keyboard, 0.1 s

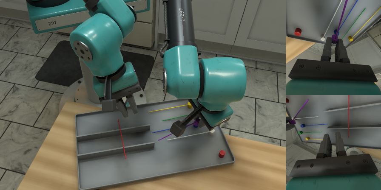R -32 555 433, 33 92 -19, -93 28 -24, 14. L 151 587 426, 0 97 24, -49 -21 85, 13. Camera 659, 0 76 65, 100 0 0

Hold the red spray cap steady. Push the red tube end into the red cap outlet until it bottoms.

R> a5 f3 k1 j2 L> d3 f4 s6 k1 e3 l2 x13
